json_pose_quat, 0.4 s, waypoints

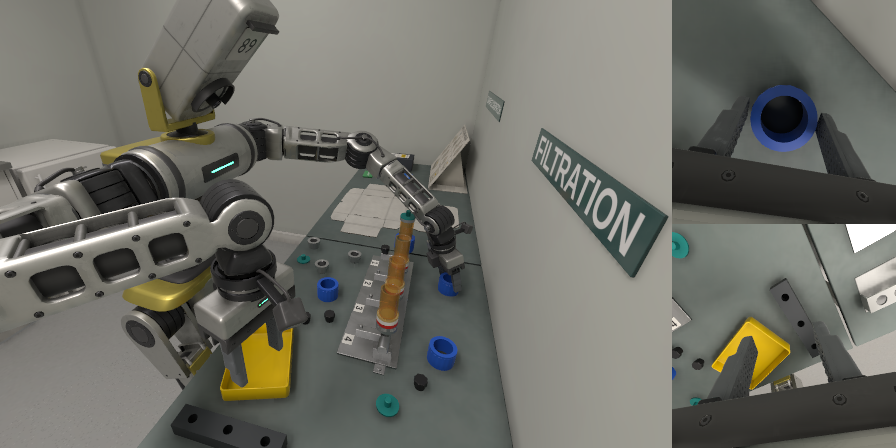R 351 -290 243, 0 0 -100, -25 -97 0, 55. L 622 261 39, 29 17 -94, 51 -86 0, 65. Base. Camera 534 -532 594, -27 84 -46, 95 31 1
{"right": {"position": [0.351, -0.290, 0.243], "rotation": [0.000, 0.992, -0.128, 0.002], "gripper": 0.055}, "left": {"position": [0.622, 0.261, 0.039], "rotation": [0.046, -0.949, -0.263, -0.168], "gripper": 0.065}, "base": [0.000, 0.000, 0.000]}

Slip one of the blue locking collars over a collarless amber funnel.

{"right": {"position": [0.350, -0.289, 0.244]}, "left": {"position": [0.622, 0.261, 0.050], "gripper": 0.052}}
